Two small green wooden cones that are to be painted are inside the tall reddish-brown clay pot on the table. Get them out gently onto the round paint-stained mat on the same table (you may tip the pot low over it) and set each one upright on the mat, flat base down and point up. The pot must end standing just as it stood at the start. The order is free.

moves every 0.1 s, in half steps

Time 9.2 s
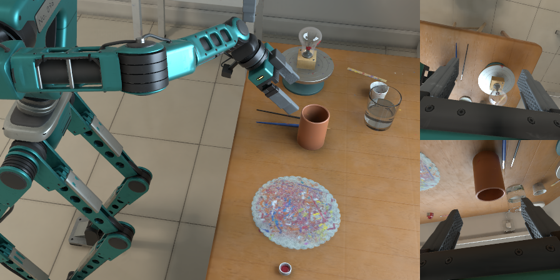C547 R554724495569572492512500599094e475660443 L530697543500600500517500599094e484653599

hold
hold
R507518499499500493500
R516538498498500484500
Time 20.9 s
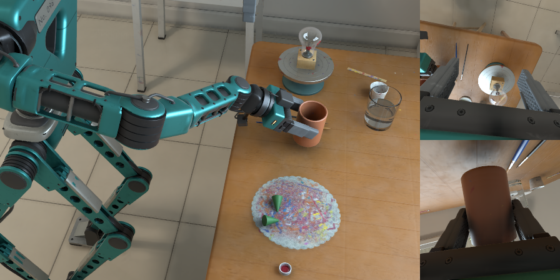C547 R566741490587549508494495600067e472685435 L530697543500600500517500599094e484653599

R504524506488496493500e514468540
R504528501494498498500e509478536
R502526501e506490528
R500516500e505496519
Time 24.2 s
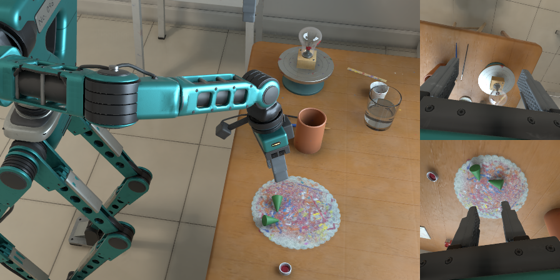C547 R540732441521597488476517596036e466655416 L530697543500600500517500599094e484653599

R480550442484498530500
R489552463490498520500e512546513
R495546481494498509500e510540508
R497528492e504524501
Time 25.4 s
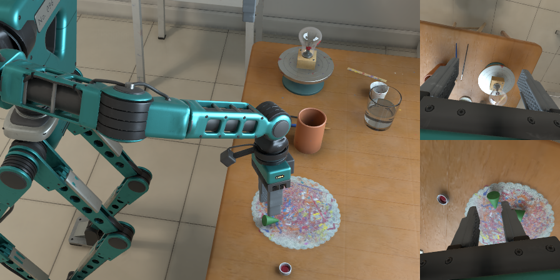C547 R537748431505598479472521594036e470667420 L530697543500600500517500599094e484653599

R501536498
R501532498
R500530500
R500526500
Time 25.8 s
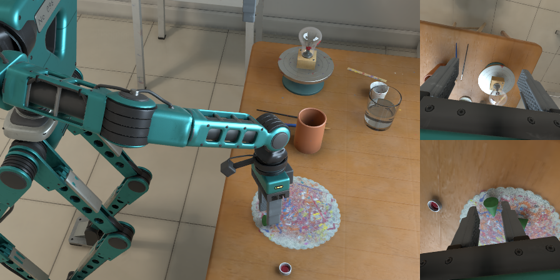C547 R537755431505598479472521594036e470671422 L530697543500600500517500599094e484653599

R500520500
R500510500
hold
hold
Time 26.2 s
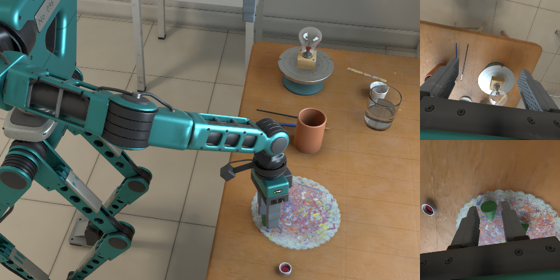C547 R537758431505598479472521594036e470673422 L530697543500600500517500599094e484653599

R500500500500500500486
hold
hold
hold
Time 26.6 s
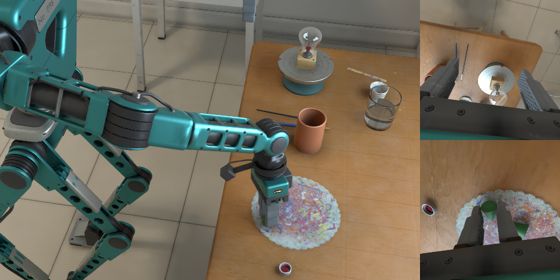C547 R537758431505598479472521594024e470673422 L530697543500600500517500599094e484653599

hold
hold
R502484501502500494500
R506466500507500488500
R516458502513498479500
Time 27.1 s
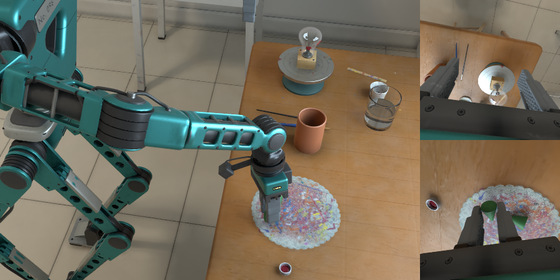C547 R538753431512598483473520594024e469670419 L530697543500600500517500599094e484653599

R524462505517496473500
R532468506519496469500
R538474507519496469500
R542482508519496469500
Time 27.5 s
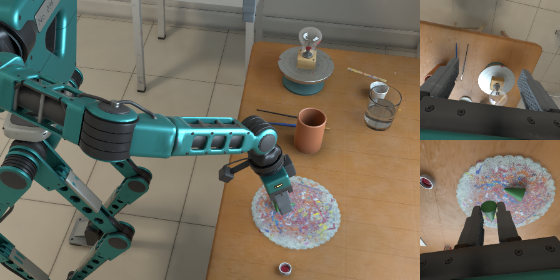C547 R546746433535594497474512596024e464666410 L530697543500600500517500599094e484653599

R544492509519496469500
R542502508519494469500
R542508508519494469500
R538518507518496471500
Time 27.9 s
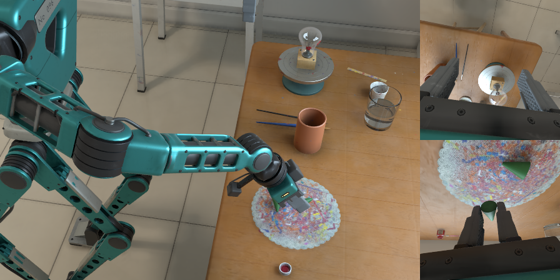C547 R555747435556582512472505596024e461671406 L530697543500600500517500599094e484653599

R530524506518496471500
R520526504516498476500
R513522501510498485500
R506512500506498491500
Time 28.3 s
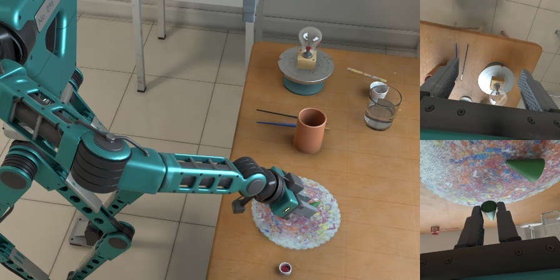C547 R559752435567571521471500596024e460679405 L530697543500600500517500599094e484653599

hold
hold
hold
R500508500
R502516501
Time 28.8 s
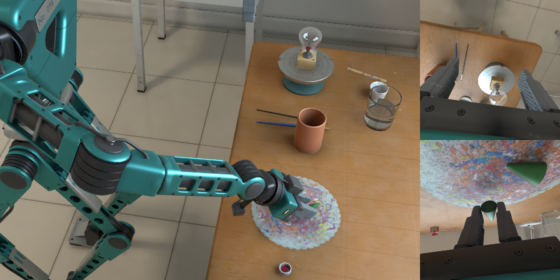C547 R559753435568571521471499596024e459680405 L530697543500600500517500599094e484653599

R502518501
R502514501
R498510499
R494510500
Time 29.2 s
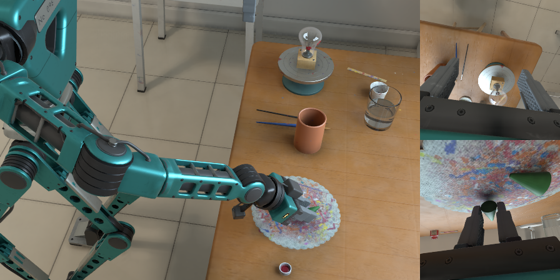C547 R559756435568571521471499596024e460683406 L530697543500600500517500599094e484653599

R493510497
R493510497
R496508499
hold
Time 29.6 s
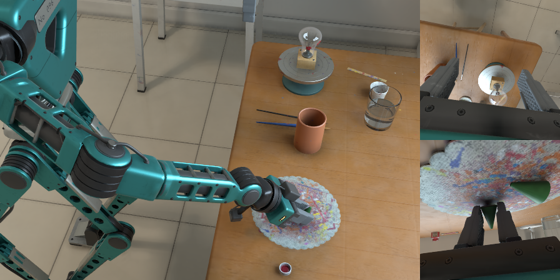C547 R558758435568571521471499596024e459683405 L530697543500600500517500599094e484653599

hold
hold
R500500500498500499516
hold
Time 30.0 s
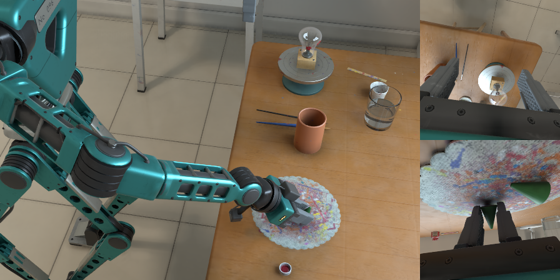C547 R558758435568571521471500596026e459683405 L530697543500600500517500599094e484653599

hold
hold
hold
hold
R498492499501504503500
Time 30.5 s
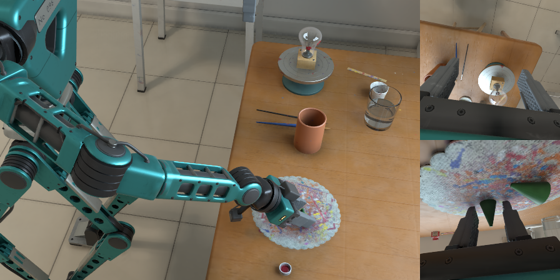C547 R558758435568571521471500596040e459683405 L530697543500600500517500599094e484653599

R493480497500508504500
R491476496499514508500
R491482494499524513500
R491488494499530514500
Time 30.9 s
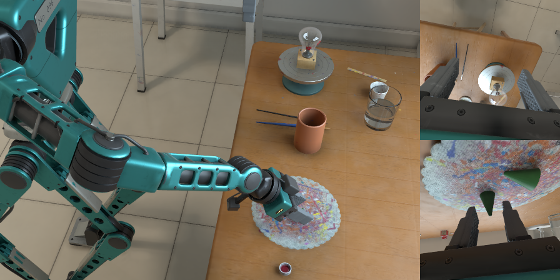C547 R556754434565575513482499598040e460678405 L530697543500600500517500599094e484653599

R493490495500534517500e515478517
R493488497501534518500
R493488497502534516500
R490490498504534517500
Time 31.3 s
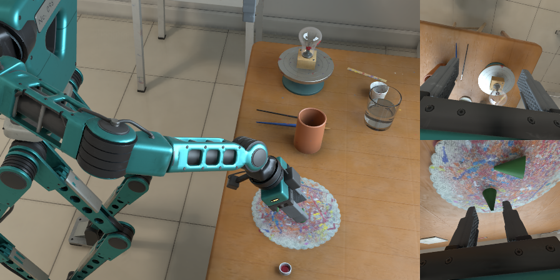C547 R555751433557582498508498600040e463674408 L530697543500600500517500599094e484653599

R490488498504534517500
R492488499505532515496
R492490499507532516500
R490490503509532516500
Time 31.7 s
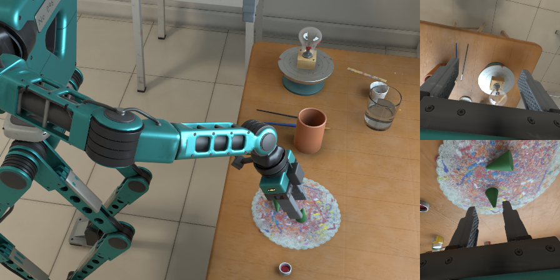C547 R553749433544589488533496594040e466672413 L530697543500600500517500599094e484653599

R490490503507534514500
R490490503509534514500
R490488503510532513500
R489490506510532513500
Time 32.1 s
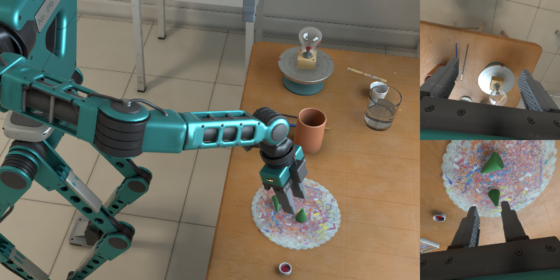C547 R550746434531594485557494582036e468671417 L530697543500600500517500599094e484653599

R489490506513534512500
R489490506513534512500
R491490507513532510500
R489492511514532508500
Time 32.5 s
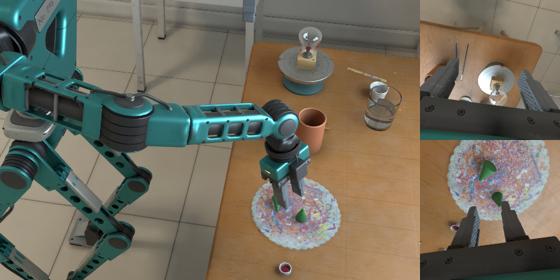C547 R548744435519598489576493564036e470671420 L530697543500600500517500599094e484653599

R489492511514534508500
R489492511514534508500
R491494512515532506500
R491496512516532504500
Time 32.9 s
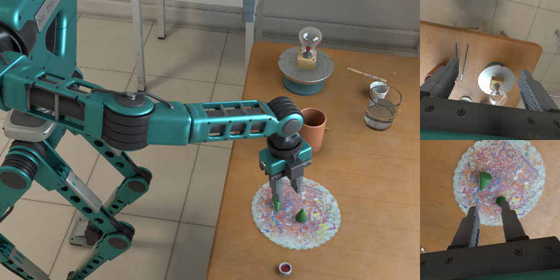C547 R546742438512599496591491541036e470672421 L530697543500600500517500599094e484653599

R490496513517532505500
R490498515517532505500
R492500514516534502500
R492502514515534500500
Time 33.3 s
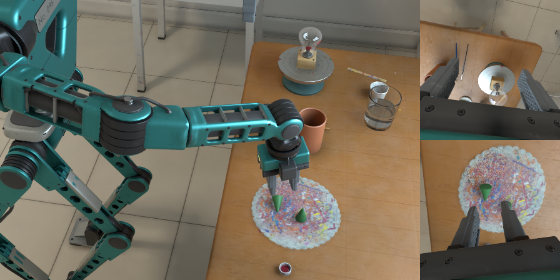C547 R544742441509599506598490515036e469672419 L530697543500600500517500599094e484653599

R493504512516532498500
R496510511515526500500
R497514507511520500500
R498512506505512498500
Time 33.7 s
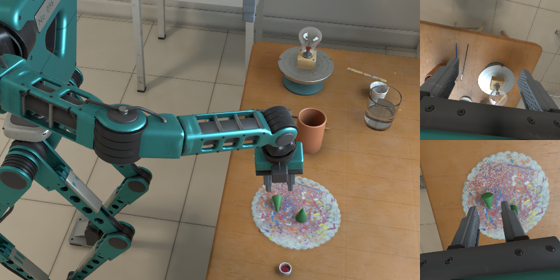C547 R543744443512598514599489494036e467674415 L530697543500600500517500599094e484653599

hold
R500502500500500500500
hold
R500500500
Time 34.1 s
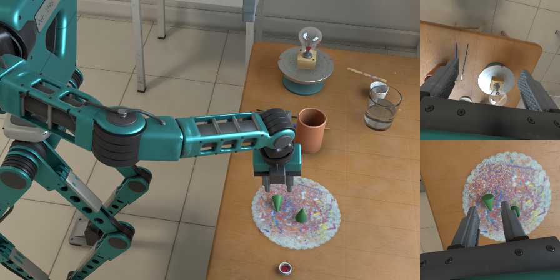C547 R542744444513598515599488492036e467674415 L530697543500600500517500599094e484653599

R502508501
R504522501
R503534503
R501538503
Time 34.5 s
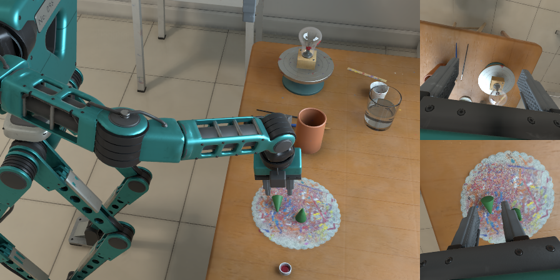C547 R543749444513598515599488492036e467677416 L530697543500600500517500599094e484653599

R502536501
R502532501
R499528502
R500522500
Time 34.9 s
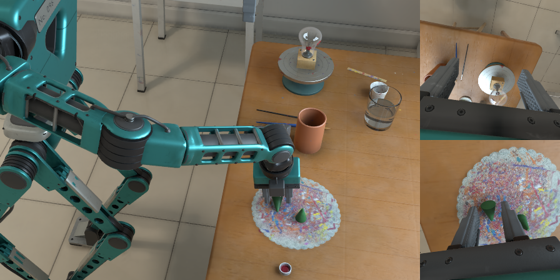C547 R543756444513598515599488492036e468681419 L530697543500600500517500599094e484653599

R500516500
hold
hold
R500500500500500500486
hold
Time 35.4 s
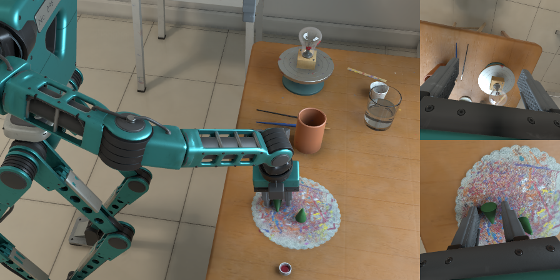C547 R543758444513598515599488492036e468682419 L530697543500600500517500599094e484653599

hold
hold
hold
hold
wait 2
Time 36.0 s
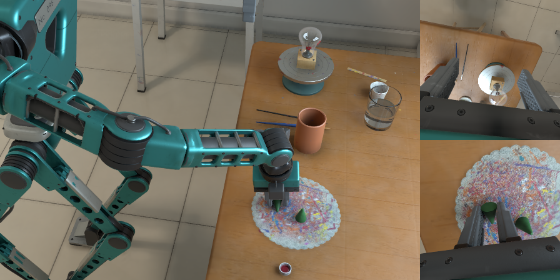C547 R543758444513598515599488492024e468682419 L530697543500600500517500599094e484653599

R501490498493496501500
R501482498484492502500
R503478499475488503500
R500480500471484503500
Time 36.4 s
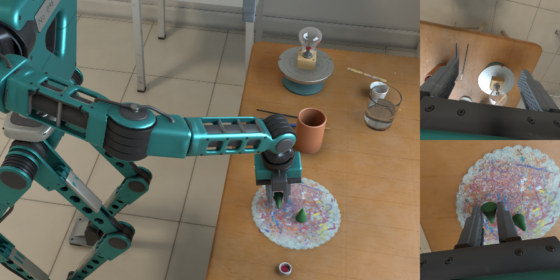C547 R543755444510599502599490501024e470679422 L530697543500600500517500599094e484653599

R501478498467484502500
R501478498465484501500e518472535
R503478499465484501500
R503480499468484500500
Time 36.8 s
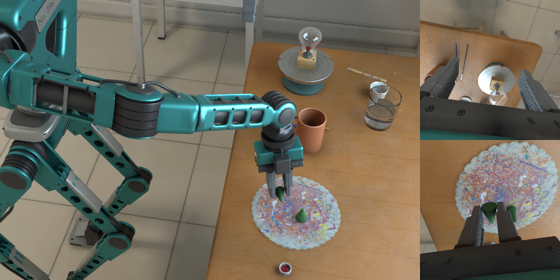C547 R544750444510597477599493516024e473674429 L530697543500600500517500599094e484653599

R503490497466484499500
R501500496467484497500
R503508499467484496500
R503512499465482495500
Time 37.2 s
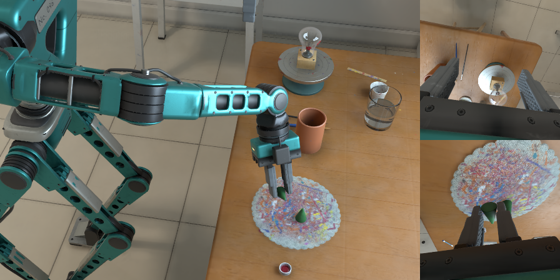C547 R544750443517588455596497529024e475672436 L530697543500600500517500599094e484653599

R502514501466482493500
R500514500471484493500
R499512502477488493500e501520513
R499508502483492495500e500526506
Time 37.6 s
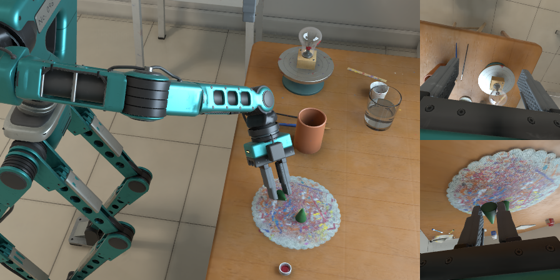C547 R544753443527575440592499540024e475675441 L530697543500600500517500599094e484653599

R500504500491496496500
R500502500496498499500
hold
hold
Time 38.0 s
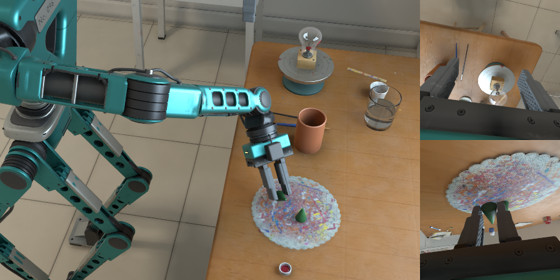C547 R544753443528573438591500541024e475677442 L530697543500600500517500599094e484653599

R500502500498498499500
R500504500494498498500
R500510500494498498500
R499514502
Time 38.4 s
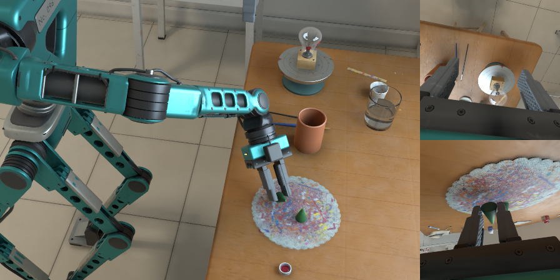C547 R544755443530571436590500543024e475678443 L530697543500600500517500599094e484653599

R499514502
R499512502e499518502
R499510504e498520499
R499510504e496514499
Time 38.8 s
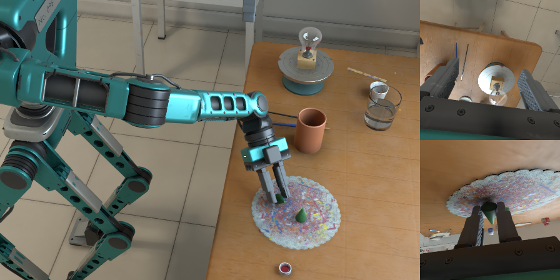C547 R544757444530571436590500543024e475681443 L530697543500600500517500599094e484653599

R499506504
hold
hold
R500502500500500500516
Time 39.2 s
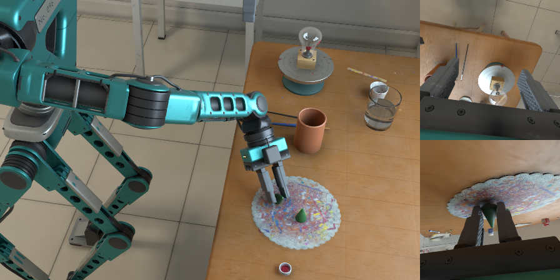C547 R544757444530571436590500543024e475682443 L530697543500600500517500599094e484653599

hold
hold
hold
hold
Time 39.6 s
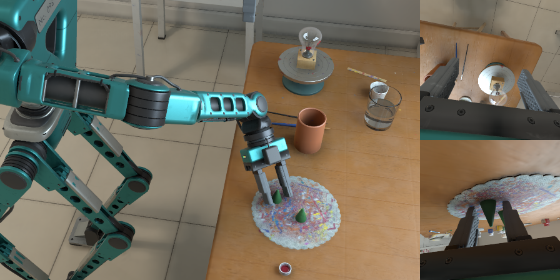C547 R544758445530571436590500543040e475682443 L530697543500600500517500599094e484653599

hold
R500496500
R496478505
R488458513502500501540
R482444519509500504540
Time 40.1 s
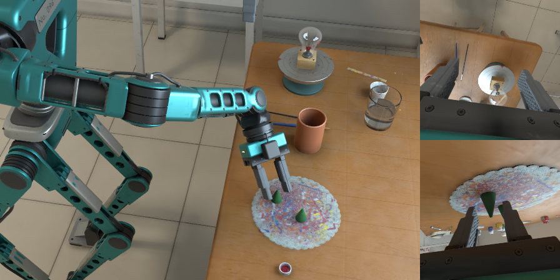C547 R543753446530571437590500543043e475678441 L530697543500600500517500599094e484653599

R477436521516500509540
R472430521523500512540
R466428521527500513533
R461426521528500516500
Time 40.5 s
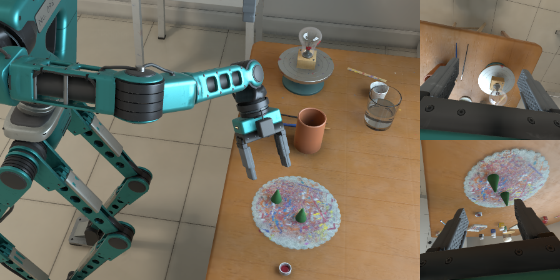C547 R537738451525583449590499543079e473666431 L530697543500600500517500599094e484653599

R461428521528500516500
R469442518523500512500
R478460513516500509500
R487480506509502506500
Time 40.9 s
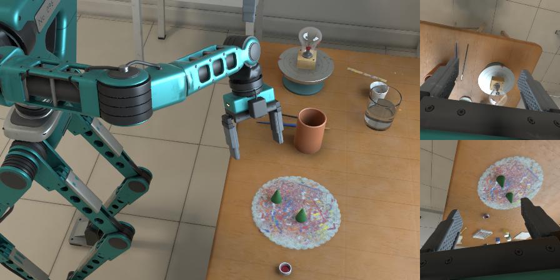C547 R530725455517592465590500543094e470658422 L530697543500600500517500599094e484653599

hold
hold
hold
hold
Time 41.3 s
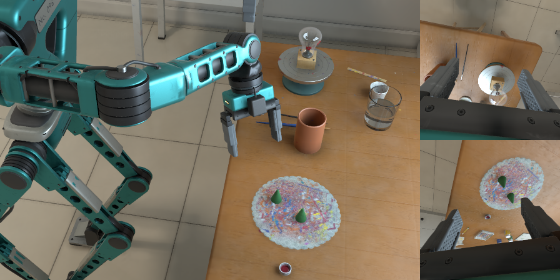C547 R529724455516593466590500543094e470658422 L530697543500600500517500599094e484653599

hold
hold
hold
hold
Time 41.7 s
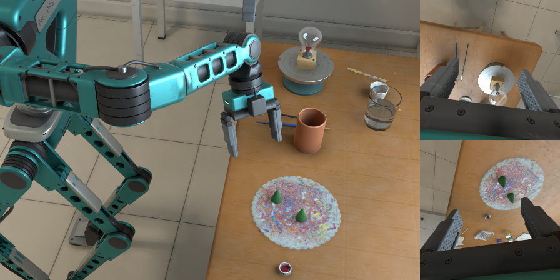C547 R529724455516593466590500543094e470658422 L530697543500600500517500599094e484653599

done
